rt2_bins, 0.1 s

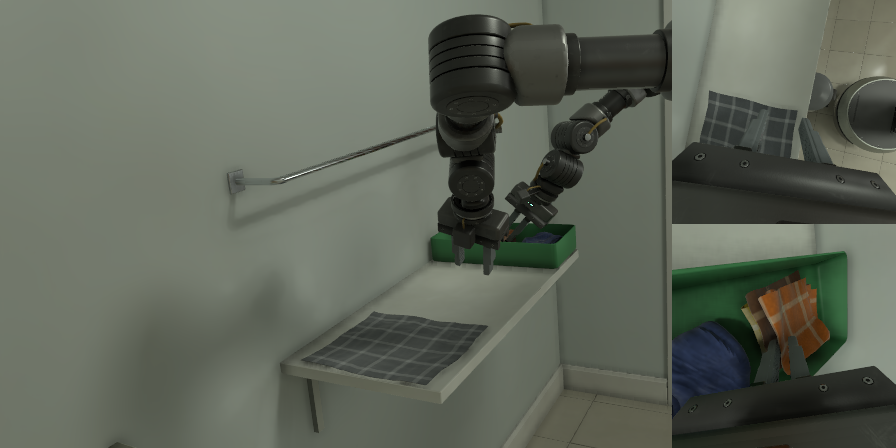R 671 -316 873, 65 1 -76, 76 0 65, 14. L 550 150 955, 24 -42 -88, -97 -1 -26, 44. Base. Camera 41 1253 1339, 57 -79 -23, -82 -56 -12

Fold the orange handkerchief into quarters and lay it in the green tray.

0 124 128 132 128 128 128 223 128 128 128 128 128 128 153 128 128 128
